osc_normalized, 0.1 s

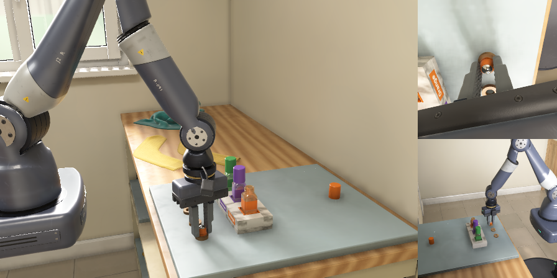R 421 -113 41, 1 0 -100, -97 -22 -1, 20. Base. Camera 239 -863 497, 25 92 -31, 96 -27 -2

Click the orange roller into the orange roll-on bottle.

[0.034, 0.005, 0.109, 0.000, 0.001, 0.050, 1.00, 0.000, 0.000, 0.000]
